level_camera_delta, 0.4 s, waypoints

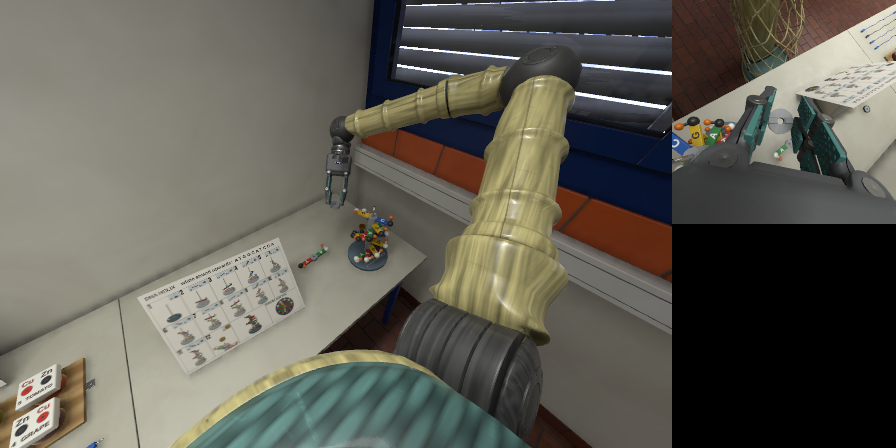R -3 457 611, -11 77 -63, -99 -1 15, 32. Base. Head -42 43. Camera 840, 0 68 73, 100 0 0

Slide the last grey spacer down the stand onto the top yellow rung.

R649537571499501499468 B500500500
